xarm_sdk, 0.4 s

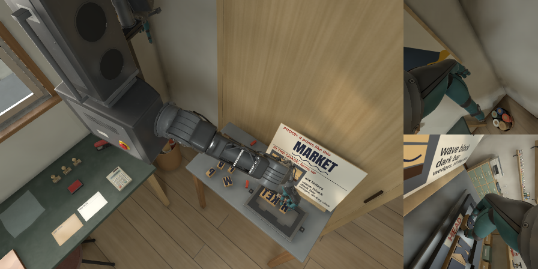R 181 -675 35, -48 11 -87, -20 -98 -1, 15, tips 14 26 124, 15 69 125, 6 45 63, -10 43 56. L 496 301 526, 1 -1 -100, -49 -87 0, 96, tips 15 12 123, 21 -106 124, 4 -106 125, -13 -107 122. Base. Camera -300 -553 1300, 44 32 -84, 50 -86 -6
right.set_servo_cartesian([181.5, -675.0, 35.4, -179.1, 29.6, -10.9])
right.set_gripper_position(137)
right.move_thumb(13.9, 26.1, 124.0)
right.move_index(15.3, 68.6, 125.3)
right.move_middle(6.4, 44.6, 63.0)
right.move_ring(-10.0, 43.1, 56.1)
left.set_servo_cartesian([496.1, 300.8, 526.1, 179.8, -1.0, -29.4])
left.set_gripper_position(850)
left.move_thumb(15.0, 12.0, 123.1)
left.move_index(21.1, -105.7, 124.2)
left.move_middle(4.0, -106.2, 125.3)
left.move_ring(-12.5, -106.9, 121.5)
base.move(0.0, 0.0, 0.0)

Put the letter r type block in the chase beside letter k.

right.set_servo_cartesian([182.1, -674.9, 33.8, -179.2, 29.5, -10.9])
right.set_gripper_position(153)
right.move_thumb(14.1, 23.8, 124.0)
right.move_index(15.5, 70.8, 125.3)
right.move_middle(6.4, 44.6, 62.9)
right.move_ring(-10.0, 43.2, 56.1)
left.set_servo_cartesian([496.3, 300.9, 526.3, 179.8, -1.0, -29.4])
base.move(-0.1, -0.2, 0.0)
